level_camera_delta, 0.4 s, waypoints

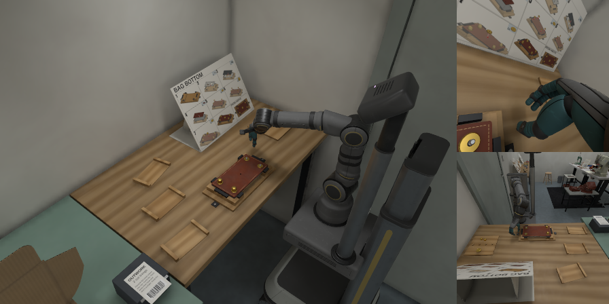R 113 924 1151, 0 100 -1, -10 1 100, 29, tips 13 18 104, 20 60 106, 6 60 105. Base. Camera 1006, 1 65 76, 100 -1 0

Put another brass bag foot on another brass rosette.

R596506637500458500501t500500500i500500500m500500500
